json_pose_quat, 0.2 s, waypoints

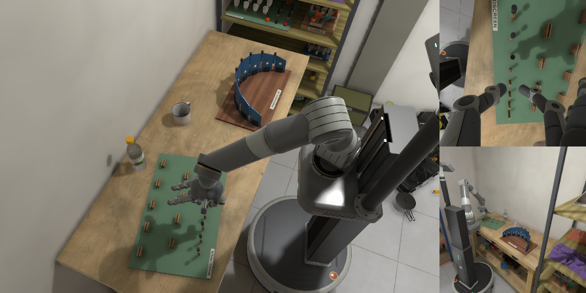R 500 176 147, 9 0 -100, 100 1 9, 24, tips 0 -25 175, 30 125 157, 0 23 178, -30 124 157. Base. Camera 361 697 1338, 9 -55 -83, -99 -15 0
{"arm": {"position": [0.500, 0.176, 0.147], "rotation": [0.034, 0.704, 0.708, 0.030], "gripper": 0.024, "thumb": [0.000, -0.025, 0.175], "index": [0.030, 0.125, 0.157], "middle": [0.000, 0.023, 0.178], "ring": [-0.030, 0.124, 0.157]}, "base": [0.000, 0.000, 0.000]}

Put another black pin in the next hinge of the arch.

{"arm": {"position": [0.503, 0.234, 0.118], "rotation": [0.032, 0.701, 0.712, 0.030], "gripper": 0.025, "thumb": [0.000, -0.026, 0.175], "index": [0.030, 0.125, 0.156], "middle": [0.000, 0.024, 0.178], "ring": [-0.030, 0.125, 0.157]}, "base": [0.001, 0.000, 0.000]}
